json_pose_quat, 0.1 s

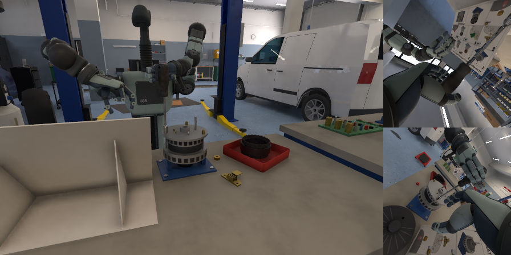R 551 -140 242, 3 21 -98, 11 97 22, 53, tips 13 7 104, 20 72 105, 6 72 106, -8 34 55. L 576 -6 332, 100 -7 -6, 7 100 3, 45, tips 12 -10 104, 17 -69 106, 4 -68 105, -11 -69 102. Base. Camera 1192 -116 384, -90 30 -33, 31 95 1
{"right": {"position": [0.551, -0.140, 0.242], "rotation": [0.009, 0.059, 0.992, 0.109], "gripper": 0.053, "thumb": [0.013, 0.007, 0.104], "index": [0.020, 0.072, 0.105], "middle": [0.006, 0.072, 0.106], "ring": [-0.008, 0.034, 0.055]}, "left": {"position": [0.576, -0.006, 0.332], "rotation": [0.687, 0.038, 0.726, -0.014], "gripper": 0.045, "thumb": [0.012, -0.010, 0.104], "index": [0.017, -0.069, 0.106], "middle": [0.004, -0.068, 0.105], "ring": [-0.011, -0.069, 0.102]}, "base": [0.000, 0.000, 0.000]}

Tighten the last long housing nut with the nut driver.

{"right": {"rotation": [0.009, 0.059, 0.992, 0.108], "index": [0.020, 0.073, 0.105], "middle": [0.005, 0.072, 0.105], "ring": [-0.009, 0.034, 0.055]}, "left": {"position": [0.568, -0.005, 0.328], "rotation": [0.702, 0.036, 0.711, -0.034], "gripper": 0.046, "index": [0.017, -0.068, 0.106]}}
